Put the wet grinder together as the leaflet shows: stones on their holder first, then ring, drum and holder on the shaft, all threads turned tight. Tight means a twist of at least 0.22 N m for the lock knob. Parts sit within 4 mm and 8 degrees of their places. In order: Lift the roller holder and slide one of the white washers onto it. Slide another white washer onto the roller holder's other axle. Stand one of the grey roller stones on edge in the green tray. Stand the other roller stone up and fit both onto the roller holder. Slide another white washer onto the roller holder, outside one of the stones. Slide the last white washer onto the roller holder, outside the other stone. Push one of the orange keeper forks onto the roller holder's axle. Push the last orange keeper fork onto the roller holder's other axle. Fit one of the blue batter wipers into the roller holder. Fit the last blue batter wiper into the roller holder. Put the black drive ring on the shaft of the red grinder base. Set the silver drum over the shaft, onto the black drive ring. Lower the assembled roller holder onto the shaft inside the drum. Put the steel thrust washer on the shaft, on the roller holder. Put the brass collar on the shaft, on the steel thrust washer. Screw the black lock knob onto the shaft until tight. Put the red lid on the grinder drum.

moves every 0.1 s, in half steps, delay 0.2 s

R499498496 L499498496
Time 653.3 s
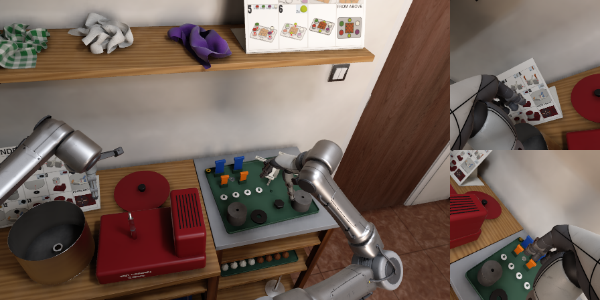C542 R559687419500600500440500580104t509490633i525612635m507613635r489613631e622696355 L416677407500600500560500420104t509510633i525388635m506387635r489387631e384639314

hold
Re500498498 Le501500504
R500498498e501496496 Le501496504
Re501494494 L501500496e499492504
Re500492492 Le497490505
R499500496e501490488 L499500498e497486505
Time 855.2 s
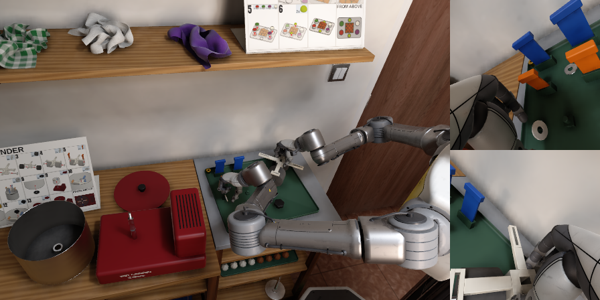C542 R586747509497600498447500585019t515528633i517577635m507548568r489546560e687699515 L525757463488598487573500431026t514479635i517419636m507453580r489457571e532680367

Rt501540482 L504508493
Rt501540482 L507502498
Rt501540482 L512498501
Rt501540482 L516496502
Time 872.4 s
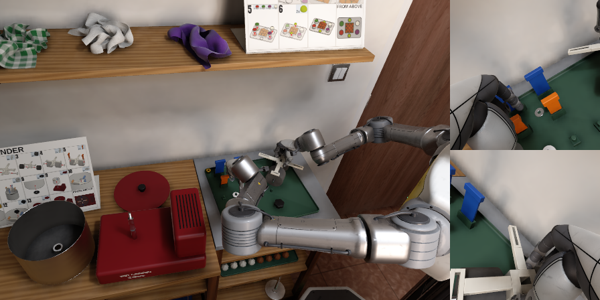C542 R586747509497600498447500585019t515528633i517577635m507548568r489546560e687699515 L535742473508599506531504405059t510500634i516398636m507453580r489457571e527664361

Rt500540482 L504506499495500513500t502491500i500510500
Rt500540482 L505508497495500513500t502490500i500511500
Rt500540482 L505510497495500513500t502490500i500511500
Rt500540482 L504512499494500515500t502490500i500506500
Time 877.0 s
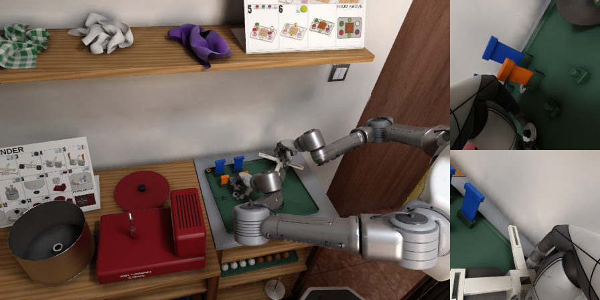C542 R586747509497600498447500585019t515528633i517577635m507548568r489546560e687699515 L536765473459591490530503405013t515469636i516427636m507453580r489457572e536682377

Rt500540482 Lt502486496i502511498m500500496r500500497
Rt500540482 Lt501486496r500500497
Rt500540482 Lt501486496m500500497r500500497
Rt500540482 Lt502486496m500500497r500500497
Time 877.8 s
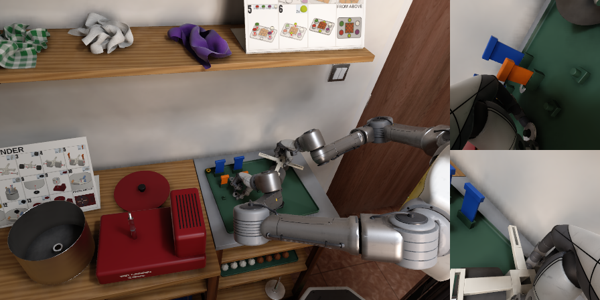C542 R586747509497600498447500585019t515528633i517577635m507548568r489546560e687699515 L536765473459591490530503405011t515468635i517429636m507453574r489456566e536682377

Rt500540482 L503490497t502487497m500500497r500499497
Rt500540482 L502484499t501490498i500508498m500500497
Rt500540482 L502482499t501493498i500506498m500499498r500499498e498486508
Rt500540482 L500482498t501494499i500505499m500499500r500499501
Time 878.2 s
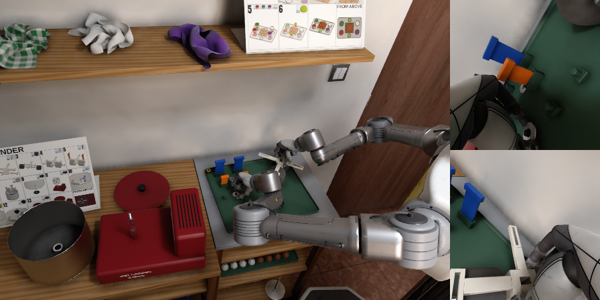C542 R586747509497600498447500585019t515528633i517577635m507548568r489546560e687699515 L536764473459591491530504405010t516467635i517428636m507453570r489455562e535682377

Rt500540482 L500482498m500500502r500500502
Rt500540482 L503486497i501506499m500501503r500500503
Rt500540482 Lt501495499
Rt500540482 L501496496
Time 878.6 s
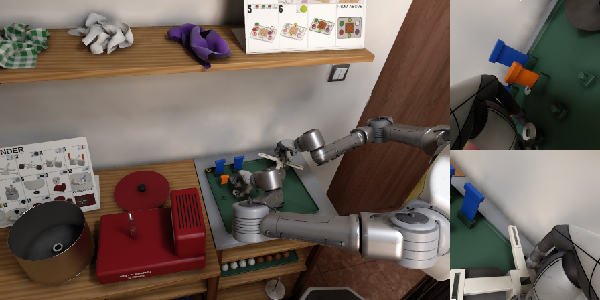C542 R586747509497600498447500585019t515528633i517577635m507548568r489546560e687699515 L536761473459591491530504405011t516467635i516427636m507453571r489455563e535679377

Rt500540482
Rt500540482
Rt500540482
Rt500540482 L503494497502498499500
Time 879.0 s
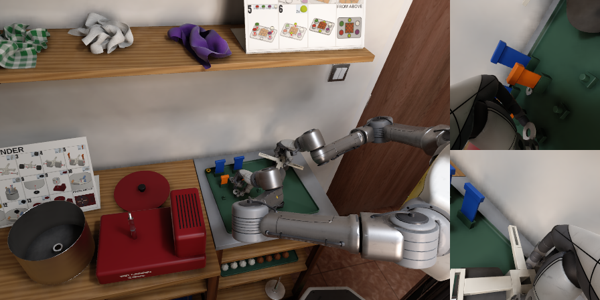C542 R586747509497600498447500585019t515528633i517577635m507548568r489546560e687699515 L536761473459591491530504405011t516467635i516427636m507453572r489455564e535679377

Rt500540482 L507490496506496493500
Rt500540482 L516484494512492485500
Rt500540482 L527476490523488475500
Rt500540482 L538472489531488467500
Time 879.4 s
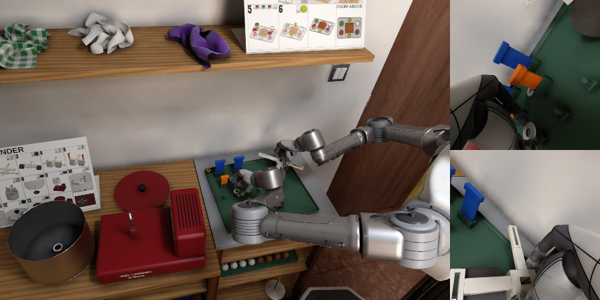C542 R586747509497600498447500585019t515528633i517577635m507548568r489546560e687699515 L537759473465593493533506406011t516467635i516427636m507453572r489455564e534679375

Rt500540482 L544472489536488464500i501507498m500500501r500501501e497532437
Rt500540482 L548476490539488462500t500493498i501509498e504542437
Rt500540482 L551482493539486460500t501492498m500499499r500500499e514556437
Rt500540482 L549490494538486458500t501491498i501510498m500499498r500499498e524566440
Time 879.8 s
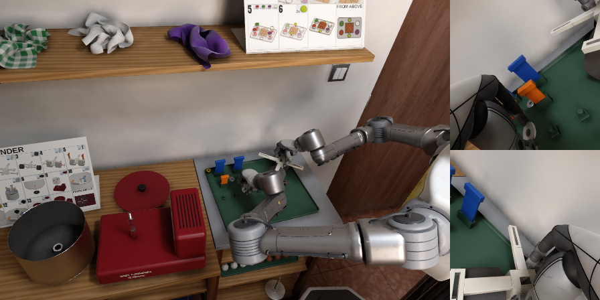C542 R586747509497600498447500585019t515528633i517577635m507548568r489546560e687699515 L547754472489598515545519413011t516467635i517427635m507453573r489455565e533686362

Rt500540482 L547494495536484456500t501490497m500499497r500499497e532572446
Rt500540482 L544500499534482455500t501489497i502512497m500499497e541578453
Rt500540482 L543504503532480455500t501489497r500499498
Rt500540482 L540508504530478454500t501489497r500499498
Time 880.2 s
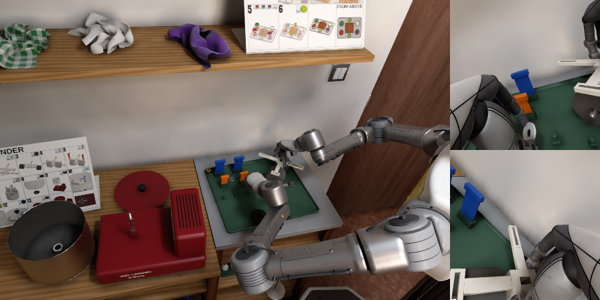C542 R586747509497600498447500585019t515528633i517577635m507548568r489546560e687699515 L559752473519588543564522426011t516467635i517428636m507452569r489454562e539700349

Rt500540482 L540512506528474456500t501489497i501511497m500500499
Rt500540482 L541516510528472456500
Rt500540482 L540518514529470458500e606598488
Rt500540482 L537520518528470462500
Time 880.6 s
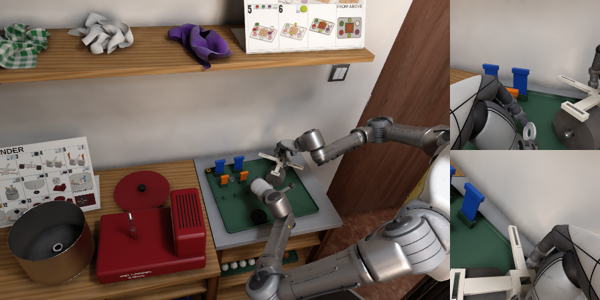C542 R586747509497600498447500585019t515528633i517577635m507548568r489546560e687699515 L568755476535568564582510444011t516467635i516428635m507451568r489453560e555719343

Rt500540482 L533522523527472466500
Rt500540482 L529520522523476475500
Rt500540482 L523514516519482484500
Rt500540482 L512506509513490491500
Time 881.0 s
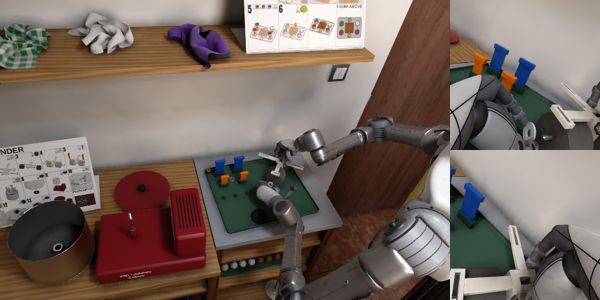C542 R586747509497600498447500585019t515528633i517577635m507548568r489546560e687699515 L574758482535548581592499460011t516467635i516428635m507451568r489453560e579737343

Rt500540482 L506502501t501491498i501509498
Rt500540482 Lt501492498i501508498
Rt500540482 L501498496500498500500t500494499i500505499m500500501r500501501
Rt500540482 Li501505499m500501503r500501503
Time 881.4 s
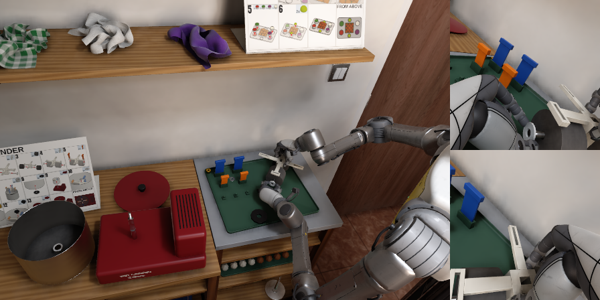C542 R586747509497600498447500585019t515528633i517577635m507548568r489546560e687699515 L575759483534544583593498463011t516467635i516428635m507451568r489453560e587740344

Rt500540482 Lt500494499m500501504
Rt500540482 Lt500494499r500501503
Rt500540482
Rt500540482
